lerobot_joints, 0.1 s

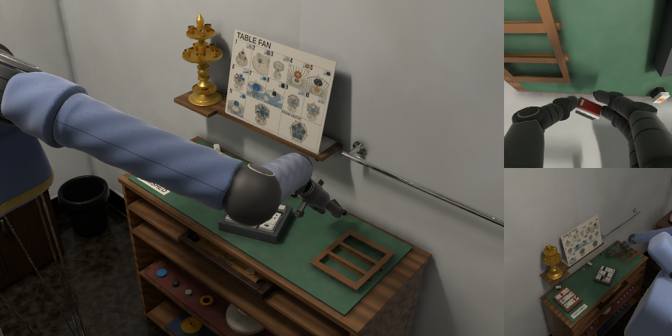R joints 54 69 -82 95 -25 -29 12, 831 -582 116, 62 -8 -78, 10 99 -2, 32, tips 0 -28 176, 15 20 175, -15 33 179. Torso joints 914. Base. Camera -388 -1335 1238, 62 55 -56, 66 -75 -1
{"j1.pos": 53.7, "j2.pos": 69.1, "j3.pos": -82.1, "j4.pos": 95.0, "j5.pos": -25.2, "j6.pos": -29.4, "j7.pos": 11.6, "grip.pos": 21, "thumb_x.pos": 0.0, "thumb_y.pos": -28.3, "thumb_z.pos": 175.8, "index_x.pos": 15.2, "index_y.pos": 19.6, "index_z.pos": 175.4, "middle_x.pos": -15.2, "middle_y.pos": 32.8, "middle_z.pos": 178.5, "t1.pos": 914.2, "forward.pos": 0.0, "left.pos": 0.0, "turn_left.pos": 0.0}

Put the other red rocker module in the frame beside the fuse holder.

{"j1.pos": 49.2, "j2.pos": 69.9, "j3.pos": -77.7, "j4.pos": 96.2, "j5.pos": -23.2, "j6.pos": -25.4, "j7.pos": 32.7, "grip.pos": 11, "thumb_x.pos": 0.0, "thumb_y.pos": -17.9, "thumb_z.pos": 172.9, "index_x.pos": 15.2, "index_y.pos": 19.4, "index_z.pos": 175.4, "middle_x.pos": -15.2, "middle_y.pos": 15.7, "middle_z.pos": 174.4, "t1.pos": 914.3, "forward.pos": 0.0, "left.pos": 0.0, "turn_left.pos": 0.0}
